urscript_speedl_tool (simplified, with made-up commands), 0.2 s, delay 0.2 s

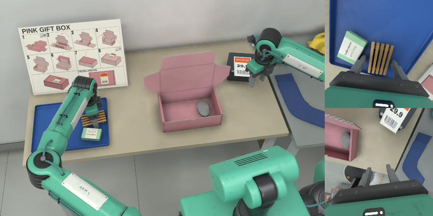R 349 1089 904, 0 100 0, 83 0 55, 45. L -303 1266 859, 0 100 0, -29 0 96, 77. Base. Camera 1286, -1 81 58, 100 1 0

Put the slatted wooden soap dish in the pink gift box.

right: speedl(in_tool([0.000, 0.000, 0.000, 0.00, 0.00, 0.00]), a=5)
right: rq_move(152)
left: speedl(in_tool([0.001, -0.002, 0.002, 0.02, -0.02, 0.00]), a=5)
left: rq_move(89)
set_base([0.000, 0.000, 0.00])
